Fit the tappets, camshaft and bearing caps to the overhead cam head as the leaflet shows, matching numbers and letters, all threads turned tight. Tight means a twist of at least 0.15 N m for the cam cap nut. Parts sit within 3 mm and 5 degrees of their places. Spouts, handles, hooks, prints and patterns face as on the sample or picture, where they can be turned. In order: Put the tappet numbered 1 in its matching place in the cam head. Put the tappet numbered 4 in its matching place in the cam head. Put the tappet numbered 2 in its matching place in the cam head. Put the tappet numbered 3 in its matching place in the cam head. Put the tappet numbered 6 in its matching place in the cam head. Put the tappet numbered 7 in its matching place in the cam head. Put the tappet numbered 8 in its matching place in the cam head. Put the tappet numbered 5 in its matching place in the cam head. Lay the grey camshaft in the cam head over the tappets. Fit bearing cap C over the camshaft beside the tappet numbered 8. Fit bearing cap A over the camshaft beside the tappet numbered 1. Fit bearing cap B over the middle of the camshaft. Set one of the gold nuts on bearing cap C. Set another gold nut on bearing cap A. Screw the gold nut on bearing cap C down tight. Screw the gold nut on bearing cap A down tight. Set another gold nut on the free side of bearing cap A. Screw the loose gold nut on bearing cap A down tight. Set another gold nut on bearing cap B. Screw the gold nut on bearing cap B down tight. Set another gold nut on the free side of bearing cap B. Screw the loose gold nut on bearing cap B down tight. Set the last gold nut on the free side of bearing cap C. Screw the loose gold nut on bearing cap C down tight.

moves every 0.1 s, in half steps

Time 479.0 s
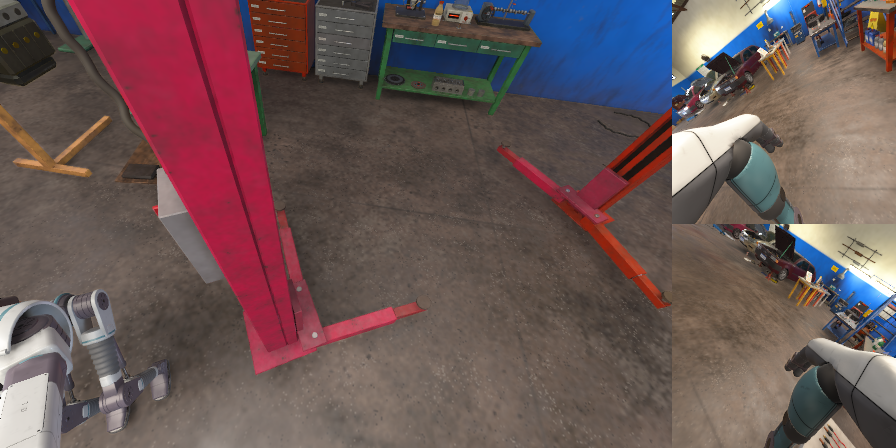C553 R148695119500600499530499405119t521486652i530630654m506630655e088701225 L289687145500600500469500595119t521514652i530370654m506370654e378669222

B534500524
B540500528
B545500531
B550500535
B555501538
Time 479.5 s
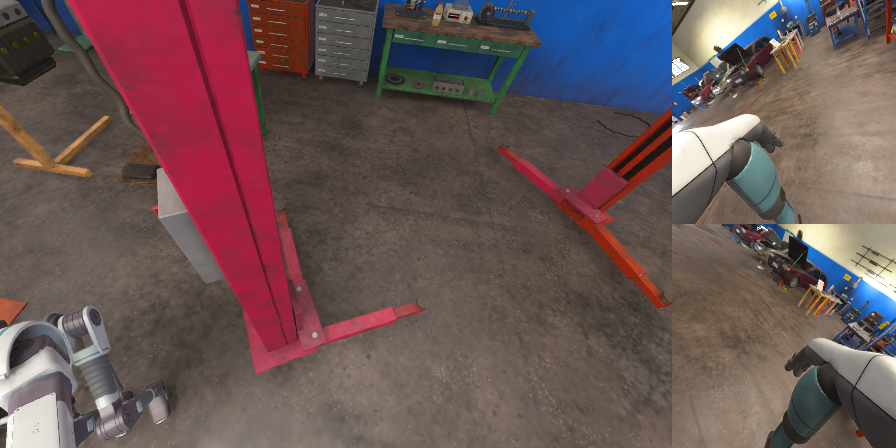C553 R176695088500600499541499409119t521486652i530630654m506630655e106701188 L314687130500600500459500591119t521514652i530370654m506370654e393669216

B559501541
B562501543
B566501546
B569502548
B571502549
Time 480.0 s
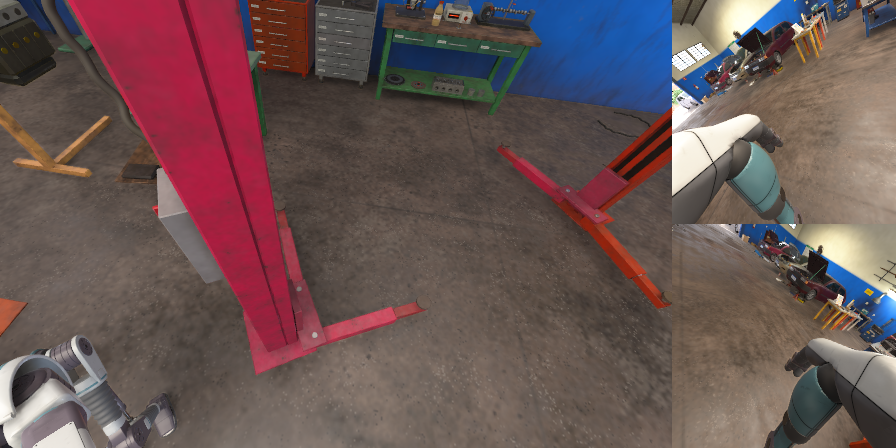C553 R225695048500600499555500417119t521486652i530630654m506630655e139701135 L354687112500600500445500583119t521514652i530370654m506370654e419669211

B572502550
B573502551
B574502552
B574502552
B574502552
